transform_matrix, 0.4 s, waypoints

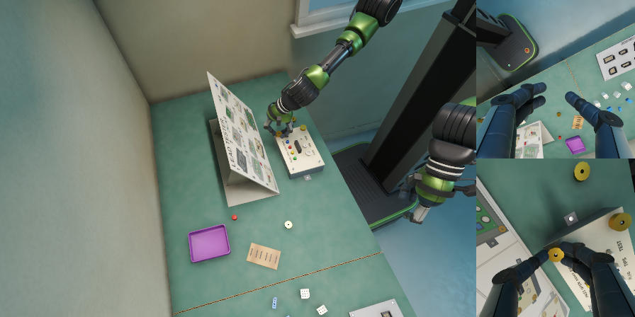R 495 -134 65, 0 1 -100, -86 52 1, 15, tips 0 -18 145, 12 15 146, -12 14 146. L 389 329 269, 0 0 -100, 65 76 1, 29, tips 0 23 145, 12 -22 147, -12 -23 147. Base. Camera 810 422 926, -13 -51 -85, -92 38 -9
right matrix: -0.518 -0.855 -0.003 0.495 -0.855 0.518 0.010 -0.134 -0.007 0.008 -1.000 0.065; gripper: 0.015; thumb: 0.000 -0.018 0.145; index: 0.012 0.015 0.146; middle: -0.012 0.014 0.146
left matrix: -0.759 0.651 0.003 0.389 0.652 0.759 0.004 0.329 0.000 0.005 -1.000 0.269; gripper: 0.029; thumb: 0.000 0.023 0.145; index: 0.012 -0.022 0.147; middle: -0.012 -0.023 0.147
base: 0.000 0.000 0.000

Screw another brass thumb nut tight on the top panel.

right matrix: -1.000 0.018 0.001 0.495 0.018 1.000 0.002 -0.134 -0.001 0.002 -1.000 0.065; gripper: 0.000; thumb: 0.000 -0.002 0.139; index: 0.012 0.004 0.142; middle: -0.012 0.003 0.141
left matrix: -0.759 0.651 0.004 0.389 0.651 0.759 0.004 0.330 -0.001 0.006 -1.000 0.268; middle: -0.012 -0.022 0.147
